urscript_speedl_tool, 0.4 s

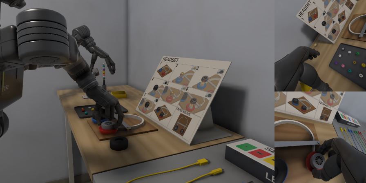R -103 272 728, -1 100 1, 96 1 -27, 50, tips 15 14 124, 24 79 125, 6 79 125, -10 40 66, -21 39 59. L -187 134 1112, 0 100 -1, -99 0 13, 96, tips 15 12 123, 21 -106 124, 4 -106 125, -13 -107 122, -28 -104 102. Base. Camera 315, 0 21 98, 100 0 0

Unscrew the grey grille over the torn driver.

speedl(in_tool([0.001, -0.001, -0.002, 0.00, 0.02, 1.89]), a=5) # right
rq_move(133) # right
set_thumb([0.001, 0.010, 0.000]) # right
set_index([-0.001, -0.012, 0.000]) # right
set_middle([0.001, -0.010, 0.000]) # right
set_ring([0.000, 0.000, 0.000]) # right
set_little([0.000, 0.000, 0.000]) # right
speedl(in_tool([-0.001, 0.000, 0.000, 0.00, 0.00, 0.00]), a=5) # left
rq_move(0) # left
set_thumb([0.000, 0.000, 0.000]) # left
set_index([0.000, 0.000, 0.000]) # left
set_middle([0.000, 0.000, 0.000]) # left
set_ring([0.000, 0.000, 0.000]) # left
set_little([0.000, 0.000, 0.000]) # left
set_base([0.000, 0.000, 0.000])
